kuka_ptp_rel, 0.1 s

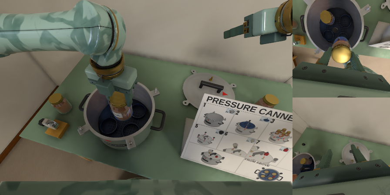R joints 70 66 -47 127 89 -91 -112, 514 -273 392, 71 18 -69, 24 -97 0, 60. L joints 94 29 -85 123 129 -115 -68, 354 79 280, -1 0 -100, -34 -94 0, 55. Torso joints 354. Base. Head 0 56. Camera 131 -1 618, 56 0 -83, 0 -100 0

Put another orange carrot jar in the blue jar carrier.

R: PTP_REL {A1 0.03, A2 -0.01, A3 -0.01, A4 0.04, A5 0.01, A6 -0.05, A7 0.06}
L: PTP_REL {A1 0.00, A2 0.04, A3 0.01, A4 0.05, A5 0.00, A6 0.01, A7 0.01}
L: GRIP(45.1)
SET_base({forward -0.7, left -12.6, turn_left 1.58})
